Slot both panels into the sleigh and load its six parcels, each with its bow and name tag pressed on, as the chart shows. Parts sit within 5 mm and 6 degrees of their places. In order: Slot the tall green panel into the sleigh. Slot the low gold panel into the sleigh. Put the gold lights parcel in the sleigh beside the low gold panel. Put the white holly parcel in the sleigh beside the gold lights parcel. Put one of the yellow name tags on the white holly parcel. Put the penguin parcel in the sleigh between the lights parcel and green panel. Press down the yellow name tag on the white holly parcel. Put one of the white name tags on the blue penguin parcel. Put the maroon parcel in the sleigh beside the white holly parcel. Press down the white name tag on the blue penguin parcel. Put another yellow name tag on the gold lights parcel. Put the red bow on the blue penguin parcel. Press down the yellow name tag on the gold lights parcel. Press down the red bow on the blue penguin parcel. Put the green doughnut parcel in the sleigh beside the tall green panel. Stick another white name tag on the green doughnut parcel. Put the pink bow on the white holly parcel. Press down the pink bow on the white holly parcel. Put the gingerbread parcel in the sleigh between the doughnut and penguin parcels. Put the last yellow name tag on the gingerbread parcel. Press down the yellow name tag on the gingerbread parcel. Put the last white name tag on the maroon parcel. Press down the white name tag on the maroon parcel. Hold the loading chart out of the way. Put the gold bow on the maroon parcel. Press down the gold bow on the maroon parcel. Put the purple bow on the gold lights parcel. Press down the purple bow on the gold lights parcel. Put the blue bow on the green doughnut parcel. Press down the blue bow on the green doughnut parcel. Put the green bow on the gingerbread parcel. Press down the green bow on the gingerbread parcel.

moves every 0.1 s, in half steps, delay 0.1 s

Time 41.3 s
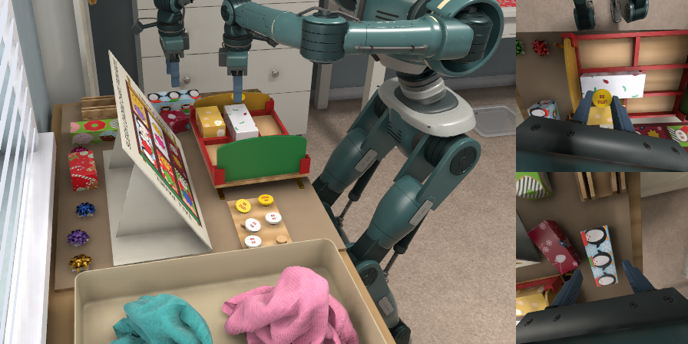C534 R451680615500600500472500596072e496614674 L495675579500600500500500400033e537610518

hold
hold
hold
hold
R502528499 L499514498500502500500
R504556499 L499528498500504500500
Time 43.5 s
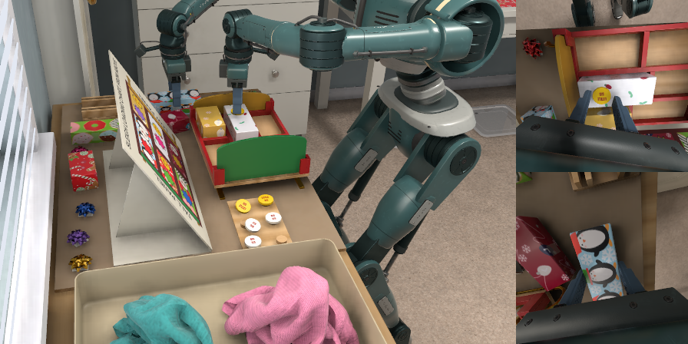C534 R452696615500600500472500596055e496621672 L496681579500600500498500400034e537613518

hold
hold
hold
hold
L500508500
L500516500
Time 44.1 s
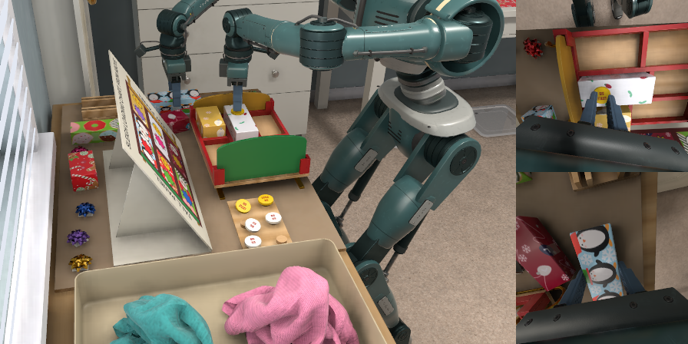C534 R452696615500600500472500596055e496621672 L495681579500600500498500400018e537613518

L500514500
L500510500
hold
hold
R499470498500496500500 L501486497
R499436498500490500500 L502462489500502500527
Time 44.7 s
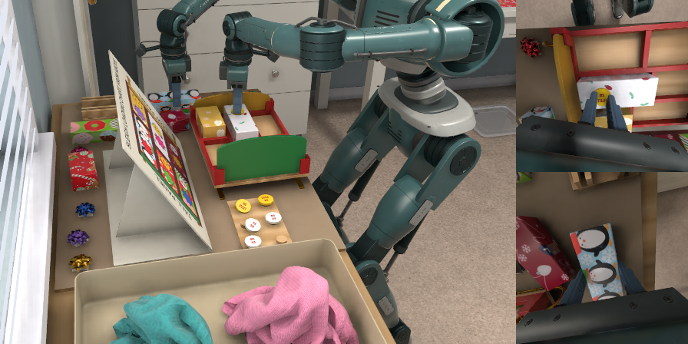C534 R452696615500600500472500596055e496621672 L495683579500600500498500400018e537614518

R502412496500478500500 L510452462500504500500
R508402487502466499500 L519458429500506500500
R519416457502456499500 L522464405502506499500
R534436426500448500500 L524462394502506499500
R545454403500448500500 L526464390500506500500
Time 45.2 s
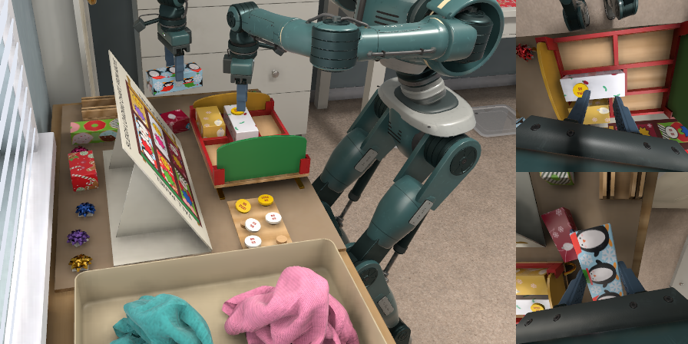C534 R454674610500600500449500586055e496613672 L499672565500600500494500400045e543608504

R550464393500448500500 L527464389499508498500
R552472389500448500500 L527466389499508498500
R553476388500450500500e487482419 L526468387499506498500
R553482390500452500500 L527476389499506498500
R552486389500450500500 L528484386500508500500e577490442
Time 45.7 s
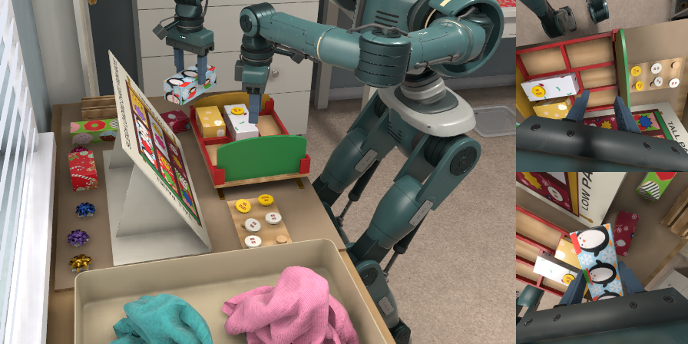C534 R468664581500600500413500550055e491608652 L507662534500600500488500401045e561604482

R551492387497448499500 L528500386500510500500e576502448
R552498389497446499500 L527518389499510498500e573514454
R549516395500442500500 L523548404499510498500
R544534406500442500500 L519574419500510500500
R529544436498452501500 L515594441500508500500
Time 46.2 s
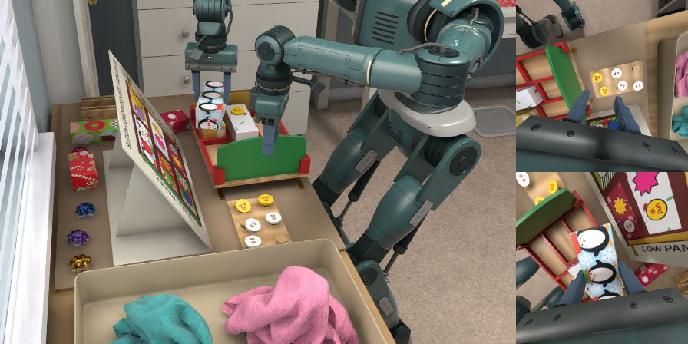C534 R483664551501600501400501500055e493608625 L515666504500600500478500402045e581606468

R514548468498466501500 L509600464500508500500
R503530491498484501500 L504584485
R500510500 L501562494498504501500
R499498503500500500500 L501532497
L500508500
